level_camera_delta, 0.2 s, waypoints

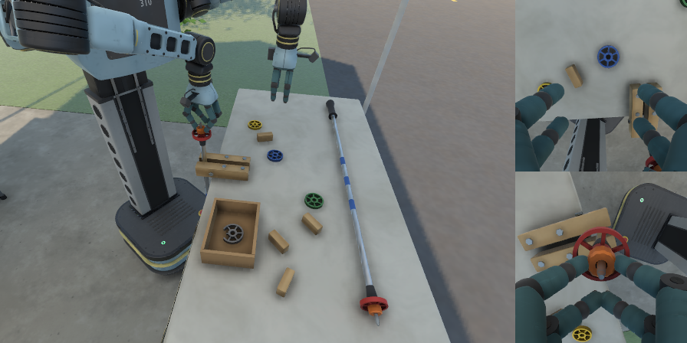R -135 469 692, 0 100 0, -93 0 36, 19, tips 19 -17 130, 19 18 131, -19 5 126, -19 -5 126. L 94 391 773, 0 100 0, -16 0 -99, 67, tips 19 41 131, 19 -42 131, -19 -41 131, -19 41 131. Base. Camera 1399, 4 69 72, 100 -6 0

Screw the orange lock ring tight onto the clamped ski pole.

R508499491500581500485t499528485i500461475m500475483r500525482 L499500500500500500501t500500500i500500500m500500500r500501500 B500500500
